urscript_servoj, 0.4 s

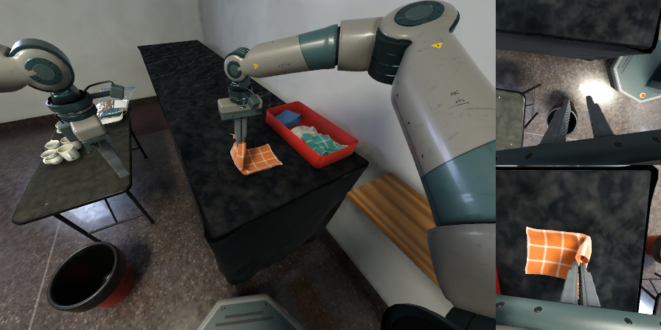R joints 110 15 -113 86 -68 74 51, 646 -31 110, 0 2 -100, -22 97 2, 4. L joints 129 54 -123 119 109 -80 4, 505 309 161, 0 0 -100, -80 -60 0, 34. Torso joints 546. Base. Head -6 46. Camera 136 -7 522, 69 -7 -72, -10 -100 0
servoj([1.9243, 0.2598, -1.9678, 1.4947, -1.1867, 1.2897, 0.8918]) # right
rq_move(248) # right
servoj([2.2506, 0.9466, -2.1402, 2.0817, 1.9041, -1.3978, 0.0648]) # left
rq_move(188) # left
set_torso([0.546])
set_base([0.000, 0.000, 0.0000])
set_head([-0.0992, 0.7987])

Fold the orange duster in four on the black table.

servoj([1.9210, 0.3539, -1.9910, 1.4957, -1.1826, 1.2813, 0.7869]) # right
rq_move(255) # right
servoj([2.2515, 0.9469, -2.1399, 2.0810, 1.9050, -1.3992, 0.0639]) # left
set_base([0.000, 0.000, 0.0004])
